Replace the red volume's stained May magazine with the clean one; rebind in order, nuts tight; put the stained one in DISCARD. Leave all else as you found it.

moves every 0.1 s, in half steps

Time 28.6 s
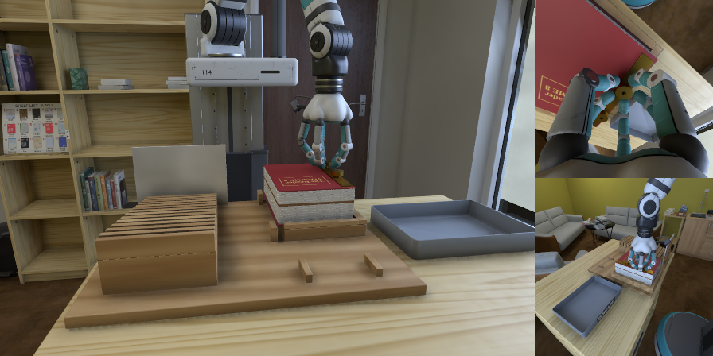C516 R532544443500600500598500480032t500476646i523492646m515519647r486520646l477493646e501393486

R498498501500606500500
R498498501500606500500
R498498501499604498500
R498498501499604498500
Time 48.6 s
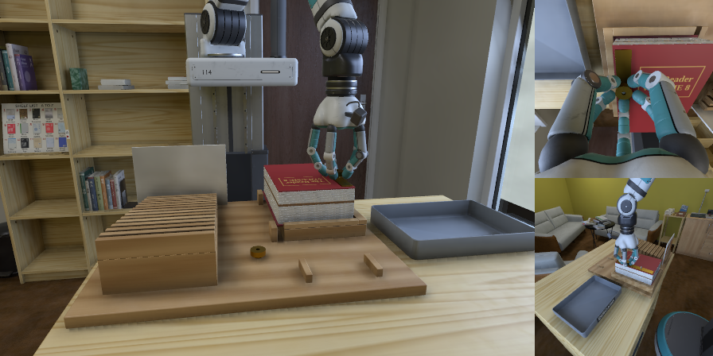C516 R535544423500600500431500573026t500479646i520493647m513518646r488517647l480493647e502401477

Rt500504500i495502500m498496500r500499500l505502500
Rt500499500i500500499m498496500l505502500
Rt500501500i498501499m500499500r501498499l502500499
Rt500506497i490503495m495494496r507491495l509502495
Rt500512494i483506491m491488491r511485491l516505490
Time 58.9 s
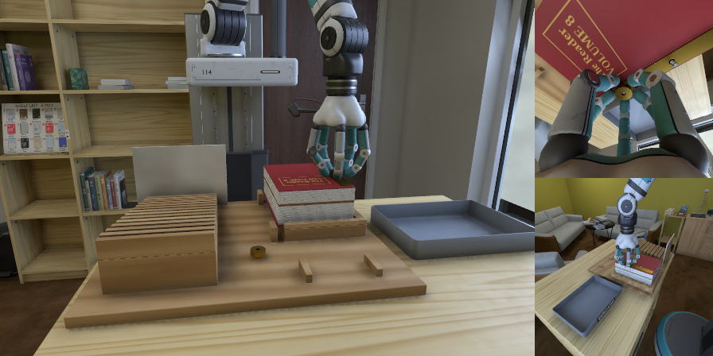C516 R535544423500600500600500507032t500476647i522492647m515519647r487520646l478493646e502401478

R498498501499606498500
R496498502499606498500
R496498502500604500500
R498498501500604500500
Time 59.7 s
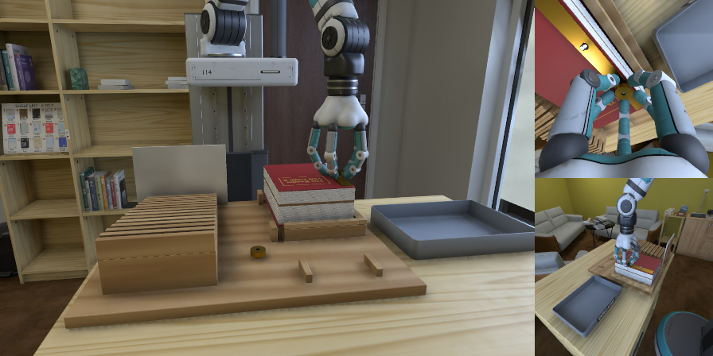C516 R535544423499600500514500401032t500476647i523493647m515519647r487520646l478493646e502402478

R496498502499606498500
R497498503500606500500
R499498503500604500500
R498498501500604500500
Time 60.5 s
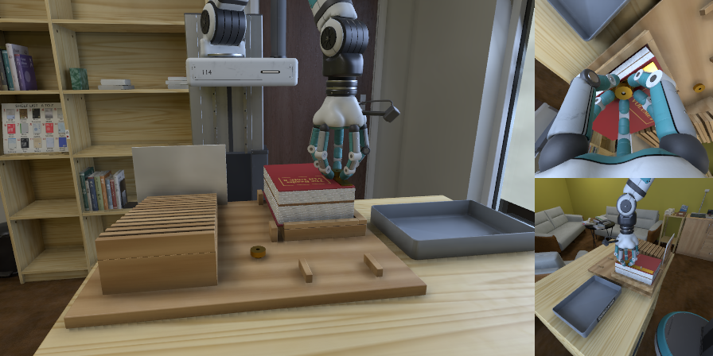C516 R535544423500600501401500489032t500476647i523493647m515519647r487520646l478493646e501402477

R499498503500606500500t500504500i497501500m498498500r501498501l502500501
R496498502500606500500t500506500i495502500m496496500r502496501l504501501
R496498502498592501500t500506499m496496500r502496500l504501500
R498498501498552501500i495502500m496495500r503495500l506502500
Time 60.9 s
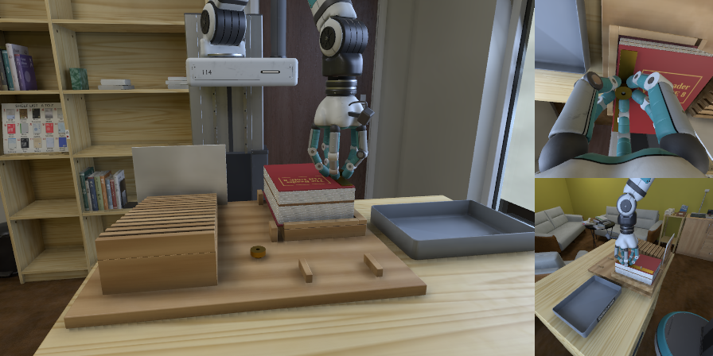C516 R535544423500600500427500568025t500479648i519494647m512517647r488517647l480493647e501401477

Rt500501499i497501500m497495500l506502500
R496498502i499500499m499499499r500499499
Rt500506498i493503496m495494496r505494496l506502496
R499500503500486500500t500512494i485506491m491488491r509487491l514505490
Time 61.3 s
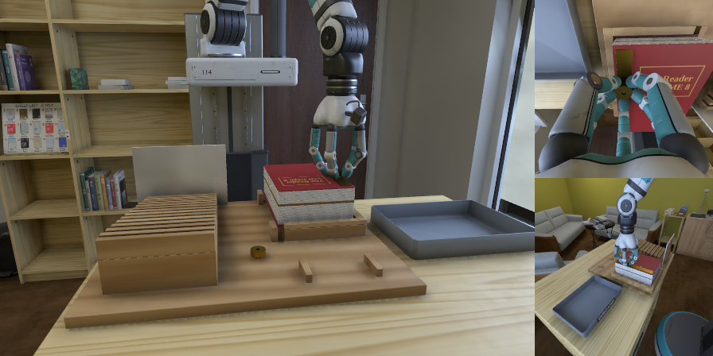C516 R535544423500600500432500573023t500480647i518493647m511515647r489516647l483494648e502401477

R499498503500446500500t500513493i483507490m489485490r511485490l516506489
R496498502500412500500t500510495i486505493m492487492r509488492l513505492
R496496502499398498500
R496496502499394498500t500511495i485505492m492485491r510486491l515505491
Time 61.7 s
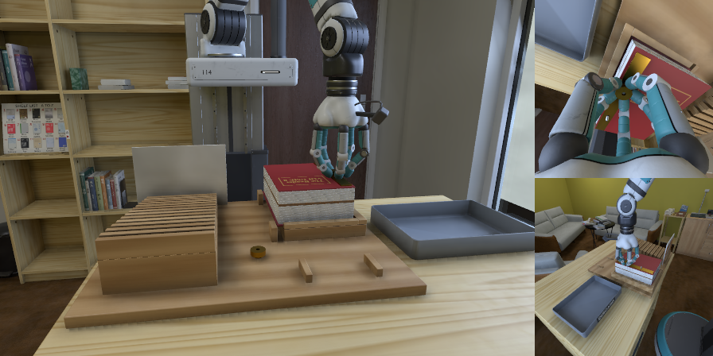C516 R535544423500600500406500535021t500482646i517494646m510515647r489516647l483494646e501401477

R498498501500394500500t500512494i484506491m490484490r511485490l517506490
R499498503500394500500i484506490
R499496503500394500500m491485490
R496496502500394500500
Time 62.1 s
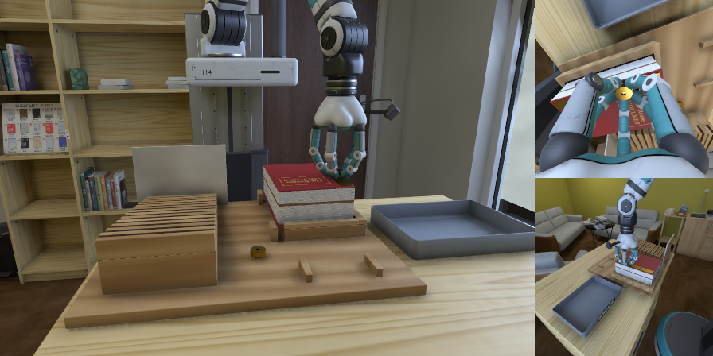C516 R535544423500600500410500457021t500482647i517494646m510515647r490516647l483494646e502401478

R496498502500396500500
R496496502500396500500
R498496501500394500500
R498498501500394500500
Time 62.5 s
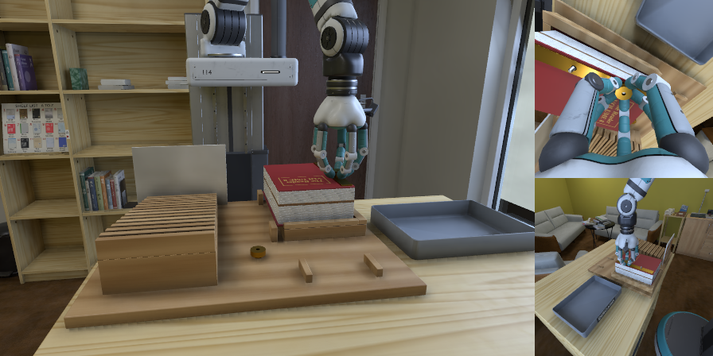C516 R535544423500600500478500403020t500482647i517494646m510515647r490516647l483494646e502401478

R496496502500394500500i485507491r509484490
R496496502500394500500
R498498501500396500500
R498496501500396500500
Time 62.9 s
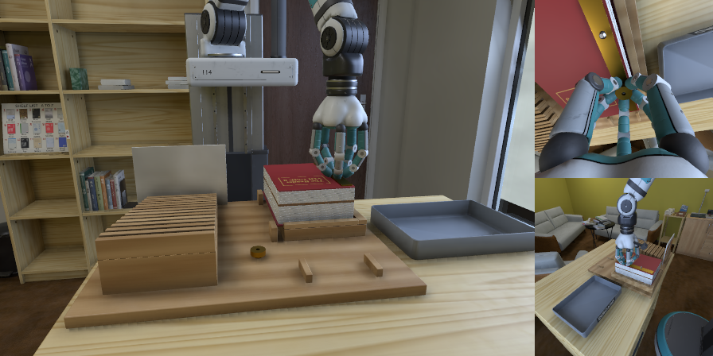C516 R535544423500600500554500416020t500482647i517494646m510515647r489515647l483494646e502401478

R498496501500394500500
R498498501500394500500
R498496501500394500500
R498496501499394498500
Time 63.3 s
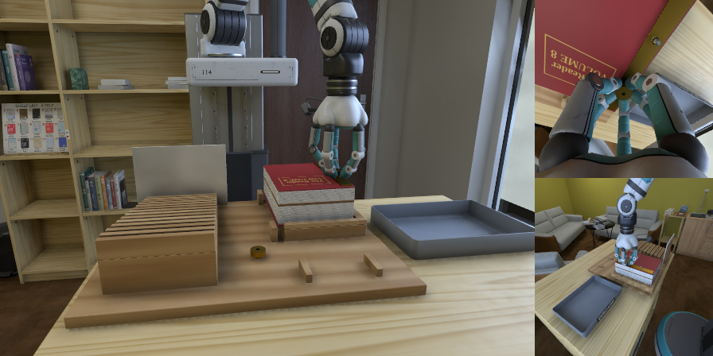C516 R535544423500600500598500480020t500482647i517494646m510515647r489515647l483494646e502401478

R498498501499394498500
R498496501500396500500
R498496501500396500500
R498498501500394500500
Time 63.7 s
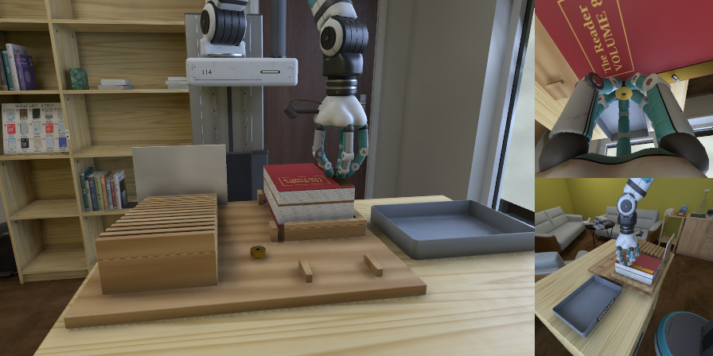C516 R535544423500600500583500556020t500482647i517494646m510515647r489515647l483494646e501401477

R498496501497394499500
R499496503499394498500m492484490r510485490
R498496501500394500500t500510495i488505493m494487493r508488493l514505492
R498498501500394500500t500504498i495502497m498495497r503495497l505502497
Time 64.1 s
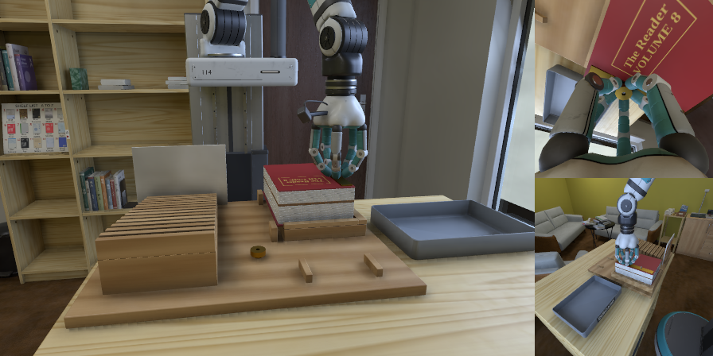C516 R535544423500600500517500599021t500482647i517494646m510515647r489515647l483494646e501401477

R499498503500400500500t500499500i501500500m500501500r499500500l500499500
R497498503500466500500l499500500
R497498503500550500500t500499500r499500500l499500500
R496498502499596498500t500499500i500500499m500500499r500500499
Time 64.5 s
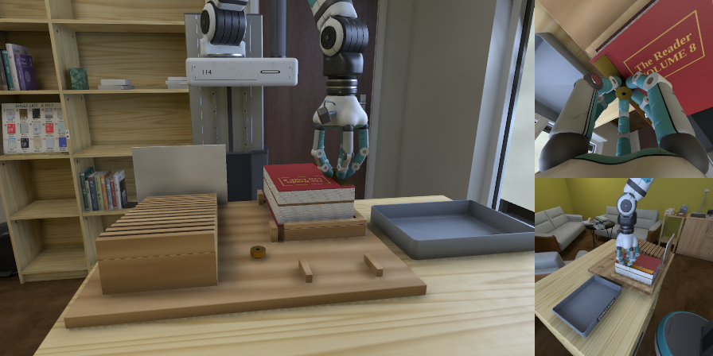C516 R535544423500600500485500599024t500480647i519493647m511516647r488517647l481494647e501401478

R498498501500606500500t500497499i502500499m501502499r499502499l498499499
R499498503500606500500t500496499i504500499m503504499r497504499l496498499
R499498503500604500500t500497500r498503500l496498499
R496498502500604500500l497499500
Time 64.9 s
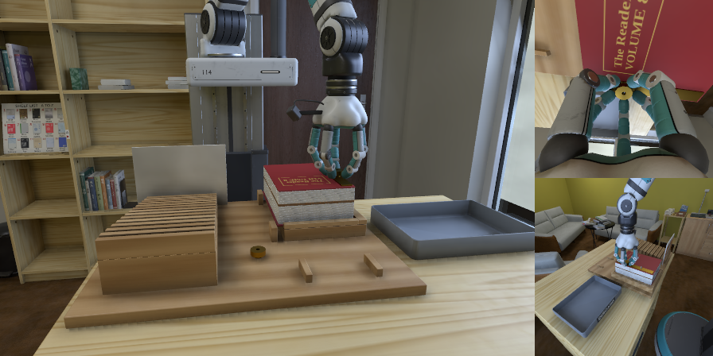C516 R535544423500600500568500574031t500476646i522493646m513519646r486519646l478493646e501401478

R496498502500606500500i501499501l499500501
R499498503500606500500m500500501
R499496503500604500500
R498498501500604500500m500499500
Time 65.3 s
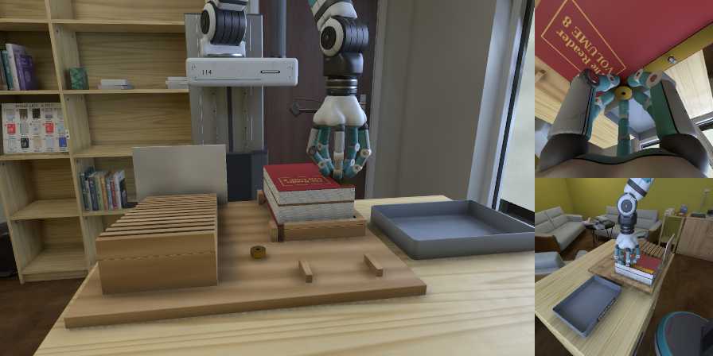C516 R535544423500600500600500503033t500476647i523492647m514520647r486520646l477492647e502401478

R496498502500606500500
R496498502500606500500
R498498501500606500500
R498498501500604500500
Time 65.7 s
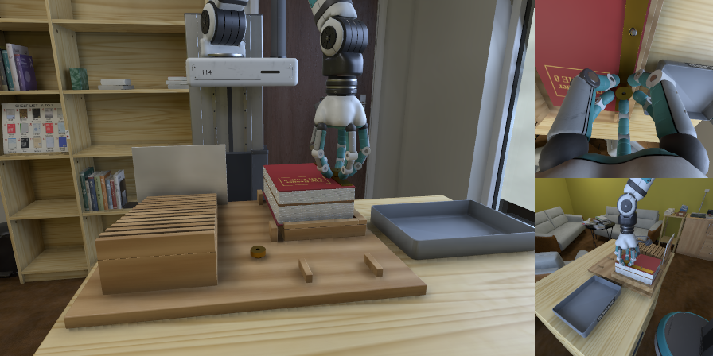C516 R535544423500600500578500438032t500476647i523492647m514519646r486520646l477493647e502401478

R499498503500604500500
R497498503500606500500
R496498502500606500500
R496498502500604500500
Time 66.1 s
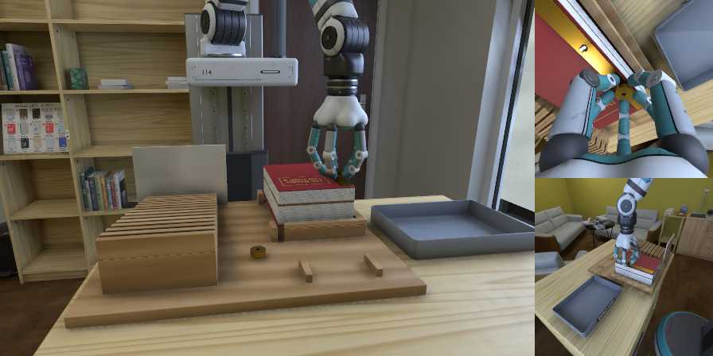C516 R535544423499600500510500401032t500476647i523492647m514519646r486520646l477493647e502401478

R498498501500604500500
R499498503500606500500
R497498503500606500500
R497498503498604501500
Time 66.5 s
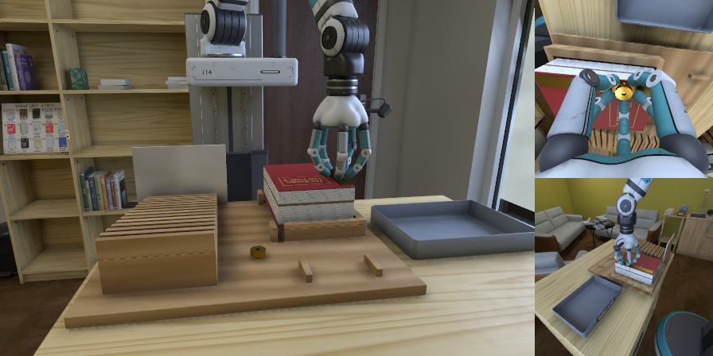C516 R535544423500600501429500430032t500476647i523492647m514519646r486520646l477493647e502402477

R498496501498604501500
R498496501499606498500
R496498502499606498500
R496498502500604500500
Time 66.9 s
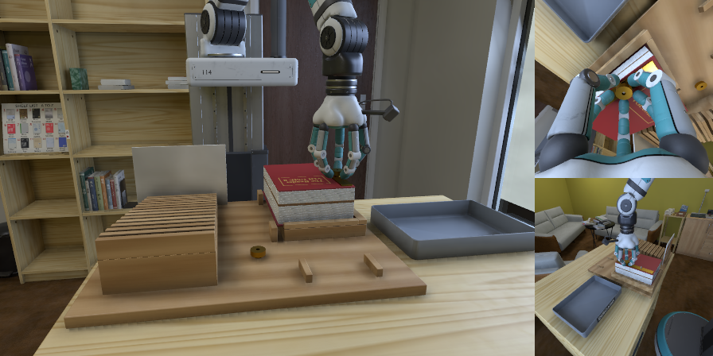C516 R535544423500600500400500492032t500476647i523492647m514519646r486520646l477493647e501401478

R499498503500604500500t500504500i496502500m498498500r502497500l504501500
R499498503500606500500t500505500i495502500m498496500r503496500l505502500
R498498501500586500500t500506500i495502500m498496500l506502500
R498498501500542500500t500506500i494502500m497496500r503496500l506502500
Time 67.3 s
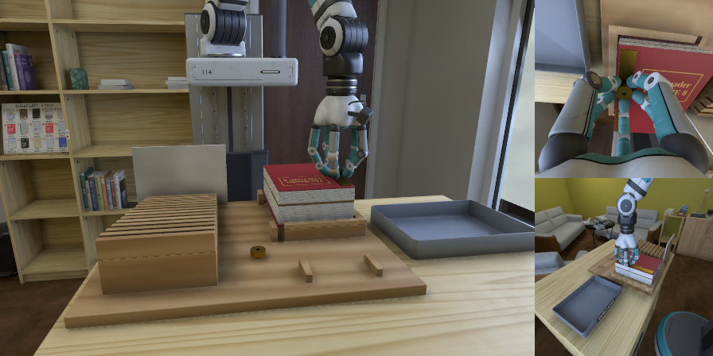C516 R535544423500600500428500569025t500480647i519493647m512517647r488517647l481494647e501401477

Rt500500499i499501499m497496500r500499500l506502499
Rt500503498i496502497m498498498r502497498l504501497
R497498503500500500500t500508496i490504494m494493495r506491495l510503494
Rt500512494i484506491m491488491r509487491l515505490
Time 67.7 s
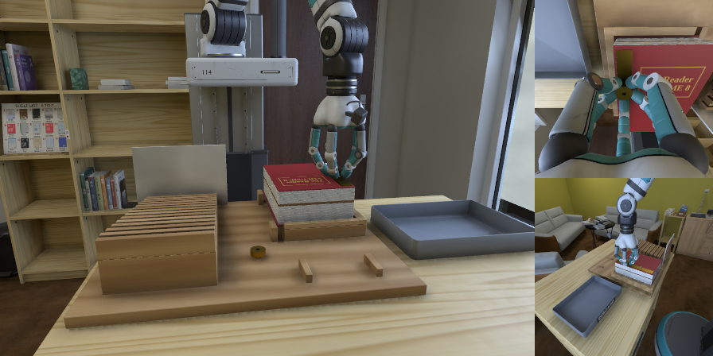C516 R535544423500600501431500572022t500482647i518493647m511515646r489516646l483495647e501401477

Rt500513494i482507490m490487491r510486491l517505490
R496496502500480500500r509486491
R496496502500438500500i484507491
R497496503500408500500
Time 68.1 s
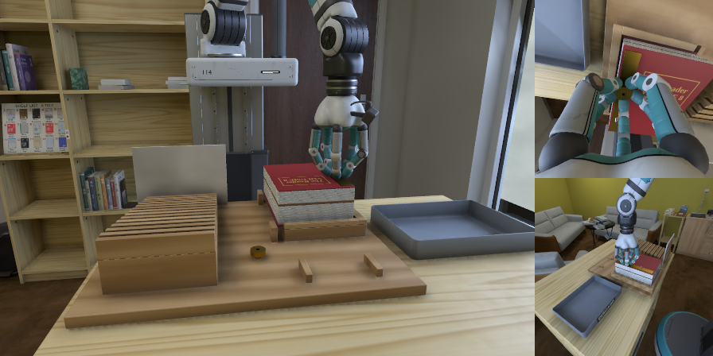C516 R535544423500600501412500548021t500482647i517494646m511515646r489515646l483495646e501401477

R497496503500396500500i484506491r510487491
R496496502499394498500
R496496502499396498500
R496496502500396500500
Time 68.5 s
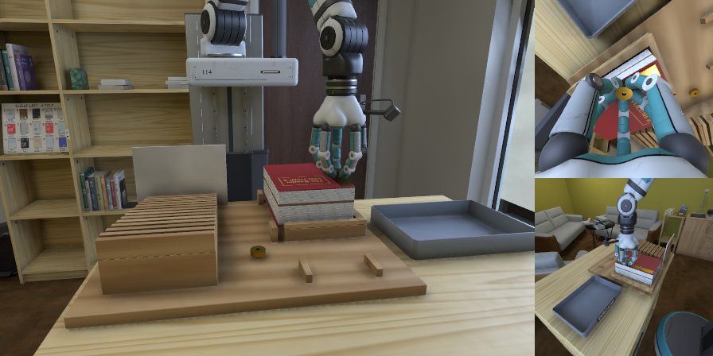C516 R535544423500600500402500481021t500482647i517494646m511515646r489515646l483495646e501401478

R498496501500394500500
R498496501500394500500
R496496502500396500500
R498496501500396500500
